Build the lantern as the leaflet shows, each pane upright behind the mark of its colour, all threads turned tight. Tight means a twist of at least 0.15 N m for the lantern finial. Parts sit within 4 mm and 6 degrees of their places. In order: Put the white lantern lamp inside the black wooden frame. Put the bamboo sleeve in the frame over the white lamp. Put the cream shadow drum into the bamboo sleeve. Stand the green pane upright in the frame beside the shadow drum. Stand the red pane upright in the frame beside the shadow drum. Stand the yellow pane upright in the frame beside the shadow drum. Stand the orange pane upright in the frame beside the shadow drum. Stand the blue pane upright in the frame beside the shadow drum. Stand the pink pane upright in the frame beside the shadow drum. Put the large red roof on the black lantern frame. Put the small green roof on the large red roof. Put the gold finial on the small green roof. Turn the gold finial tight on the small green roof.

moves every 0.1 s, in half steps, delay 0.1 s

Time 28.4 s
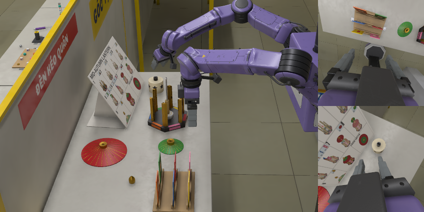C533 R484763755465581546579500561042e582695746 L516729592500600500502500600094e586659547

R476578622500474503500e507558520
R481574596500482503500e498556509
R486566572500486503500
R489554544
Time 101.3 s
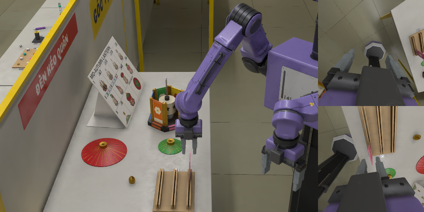C533 R514771597500600500400500508029e564654623 L575729508500600500431500573094e656659525

R502554501
R502558501
R500544500
hold
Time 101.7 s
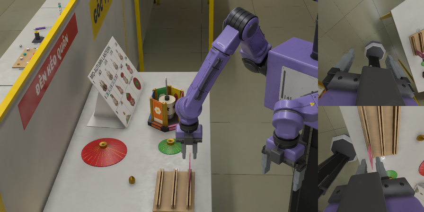C533 R514779597500600500400500508029e559658621 L575729508500600500431500573094e656659525

hold
hold
hold
R500500500500500500471
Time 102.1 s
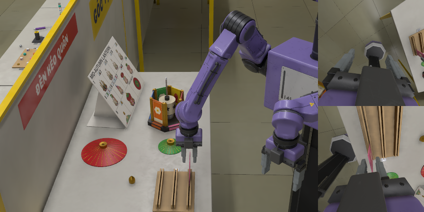C533 R514781597500600500400500508029e558659620 L575729508500600500431500573094e656659525

hold
hold
hold
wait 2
R500480500
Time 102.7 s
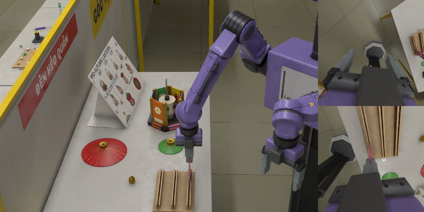C533 R514781597500600500400500508002e559659620 L575729508500600500431500573094e656659525

R500458503
R499434514500502500500
R496422535500508500500
R490418573500520500500
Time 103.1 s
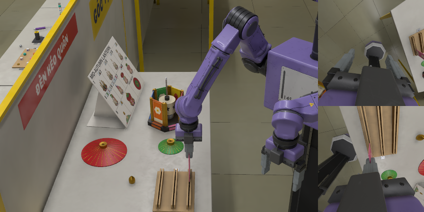C533 R514773599500600500400500509002e563654624 L575729508500600500431500573094e656659525

R484418608500532500500e539448562
R479422637500546500500e539452564
R477426653500556500500e539458562
R479432662501564498500e534466558
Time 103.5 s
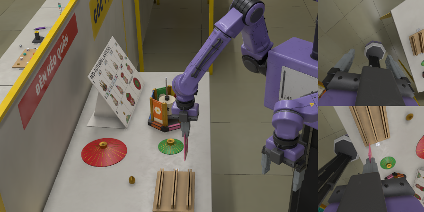C533 R511760618500600499405500531002e569646635 L575729508500600500431500573094e656659525

R478436666501570498500e530474550
R479438667501572498500
R478442669503574500500
R477446670503572500500e499496514
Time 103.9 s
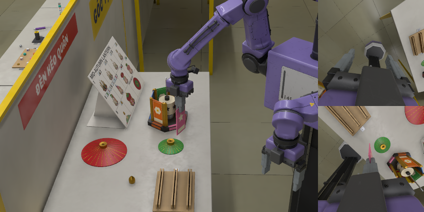C533 R507749645500600499424501565002e573642644 L575729508500600500431500573094e656659525

R477450670503570500500e483506492
R477456668503564500500e463514480
R477462658503554500500e447518480
R479476642503542500500e435522486
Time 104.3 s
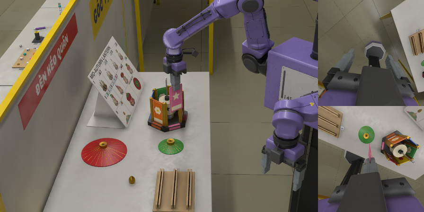C533 R503742672501600499452501588002e568643643 L575729508500600500431500573094e656659525

R481490621502532501500e436522499
R485512589
R492526557503510502500
R496532529
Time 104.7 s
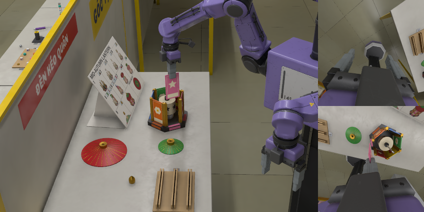C533 R501742688500600499465501594002e559646644 L575729508500600500431500573094e656659525

R499526512
R500516503
R500508500
hold
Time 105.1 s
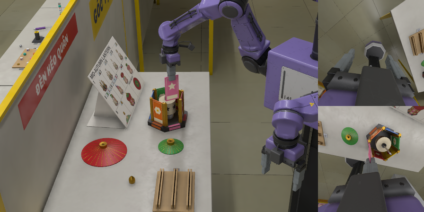C533 R501746690499600500466500594002e557646645 L575729508500600500431500573094e656659525

hold
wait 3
R500502500
R500504500
R500508500
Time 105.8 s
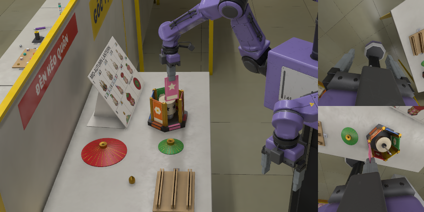C533 R501746690499600500466500594002e556646645 L575729508500600500431500573094e656659525

R500510500
R500510500
R500510500
R500510500
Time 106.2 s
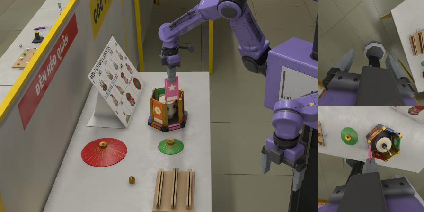C533 R501748690500600500466500594002e555647645 L575729508500600500431500573094e656659525

R500512500
hold
hold
hold
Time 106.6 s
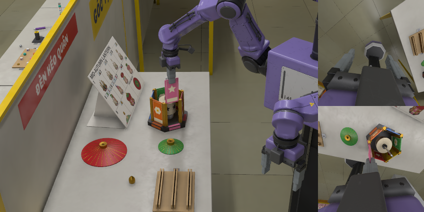C533 R500749690500600500466500594002e555647646 L575729508500600500431500573094e656659525

hold
R502520501
R502542501
R500568500
R500580500e451522516
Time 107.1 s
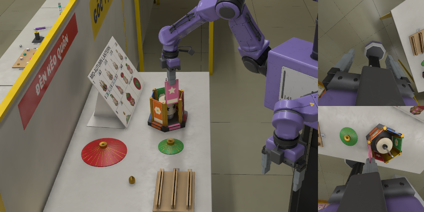C533 R501753690500600500466500594002e552648647 L575729508500600500431500573094e656659525

R500586500
R500588500500500500500
R500582500
R503574500
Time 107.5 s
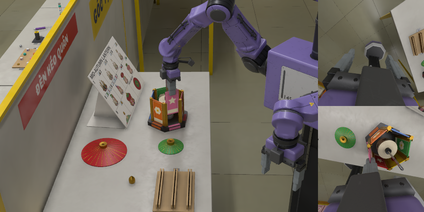C533 R500767690500600500466500594002e543653651 L575729508500600500431500573094e656659525

R502558501
R500542500
R500524500
R501510498500500500513
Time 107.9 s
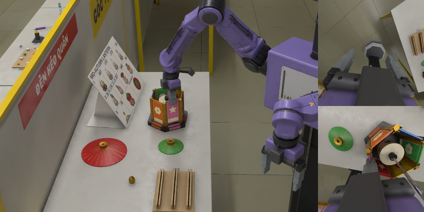C533 R500777690500600500466500594002e538656654 L575729508500600500431500573094e656659525

hold
hold
hold
hold
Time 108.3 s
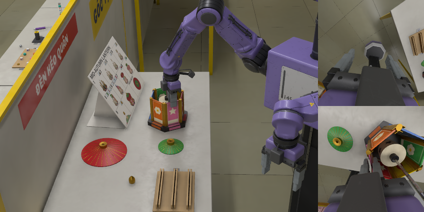C533 R501778690500600500466500594015e538656655 L575729508500600500431500573094e656659525

hold
R500478500
R497456500
R489438494e533480470
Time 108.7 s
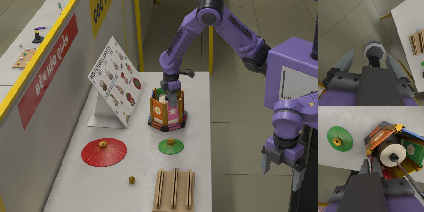C533 R501776690500600500466500594015e539655654 L575729508500600500431500573094e656659525

R475438486499498502507e530484470
R443454470497492508500e514496478
R408474453495486514518
R375498436489476522500
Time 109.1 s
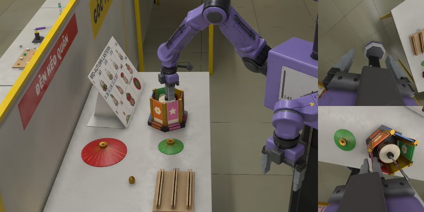C533 R495767687498600499463500593015e543653650 L575729508500600500431500573094e656659525

R355514426487470528530
R346524419482464534500e451532556
R344530415478460536509e444542568
R343534412474458538500e437556580
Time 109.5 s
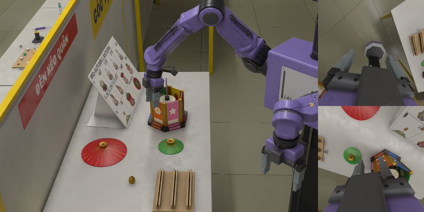C533 R476768677486599492451500587045e538656654 L575729508500600500431500573094e656659525

R346538412471456538500e432572587
R348540413471458536500
R353544417470460533500
R365546423472466527500
